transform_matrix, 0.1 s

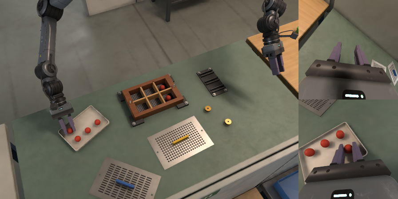R 360 -582 23, 76 0 -65, 0 -100 0, 25. L 564 349 208, 77 -4 -64, 25 -90 35, 42. Base. Camera 994 -465 1087, -50 22 -84, 41 91 0
right matrix: 0.649 -0.002 0.761 0.360 -0.004 -1.000 0.000 -0.582 0.761 -0.003 -0.649 0.023; gripper: 0.025
left matrix: 0.591 0.251 0.767 0.564 0.430 -0.902 -0.035 0.349 0.683 0.350 -0.641 0.208; gripper: 0.042
base: 0.000 0.000 0.000

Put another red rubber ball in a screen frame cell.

right matrix: 0.649 -0.003 0.761 0.360 -0.004 -1.000 0.000 -0.581 0.761 -0.003 -0.649 0.035; gripper: 0.016
